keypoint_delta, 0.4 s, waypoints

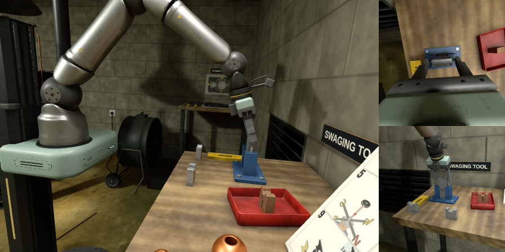R 202 151 639, 32 94 -5, -16 0 -99, 67. Camera 278, 1 20 98, 100 -5 0

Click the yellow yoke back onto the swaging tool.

R496470545472508503472508503
